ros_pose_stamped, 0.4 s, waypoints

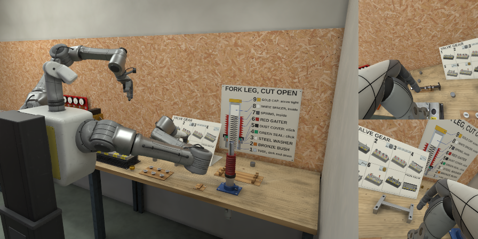R 638 -250 196, 21 16 -96, 89 -43 12, 29, tips 13 19 134, 16 83 135, 7 47 80, -11 44 71. L 553 26 487, 9 -7 -99, -88 -47 -4, 21, tips 14 -25 134, 16 -77 135, 6 -47 80, -11 -44 71. Base. Camera -591 -943 741, 84 47 -26, 49 -87 0
right_pose: {position: {x: 0.6377, y: -0.2503, z: 0.1960}, orientation: {x: -0.836, y: -0.532, z: -0.133, w: 0.010}}
right_gripper: {position: 0.0292}
right_thumb: {thumb_x: 0.0134, thumb_y: 0.0194, thumb_z: 0.1344}
right_index: {index_x: 0.0164, index_y: 0.0826, index_z: 0.1354}
right_middle: {middle_x: 0.0065, middle_y: 0.0468, middle_z: 0.0802}
right_ring: {ring_x: -0.0108, ring_y: 0.0439, ring_z: 0.0709}
left_pose: {position: {x: 0.5532, y: 0.0259, z: 0.4869}, orientation: {x: 0.856, y: -0.514, z: 0.056, w: 0.008}}
left_gripper: {position: 0.0208}
left_thumb: {thumb_x: 0.0143, thumb_y: -0.0246, thumb_z: 0.1341}
left_index: {index_x: 0.0162, index_y: -0.0765, index_z: 0.1353}
left_middle: {middle_x: 0.0064, middle_y: -0.0465, middle_z: 0.0800}
left_ring: {ring_x: -0.0112, ring_y: -0.0438, ring_z: 0.0709}
base: {forward: 0.0000, left: 0.0000, turn_left: 0.000}

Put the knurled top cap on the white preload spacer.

right_pose: {position: {x: 0.6098, y: -0.1004, z: 0.1290}, orientation: {x: -0.702, y: -0.709, z: -0.058, w: 0.006}}
right_index: {index_x: 0.0162, index_y: 0.0821, index_z: 0.1354}
right_middle: {middle_x: 0.0065, middle_y: 0.0468, middle_z: 0.0803}
right_ring: {ring_x: -0.0108, ring_y: 0.0439, ring_z: 0.0703}
left_pose: {position: {x: 0.5532, y: 0.0262, z: 0.4871}, orientation: {x: 0.856, y: -0.514, z: 0.056, w: 0.008}}
left_thumb: {thumb_x: 0.0147, thumb_y: -0.0246, thumb_z: 0.1342}
left_index: {index_x: 0.0159, index_y: -0.0764, index_z: 0.1353}
left_middle: {middle_x: 0.0062, middle_y: -0.0466, middle_z: 0.0803}
left_ring: {ring_x: -0.0112, ring_y: -0.0437, ring_z: 0.0706}
base: {forward: 0.0002, left: -0.0002, turn_left: 0.000}
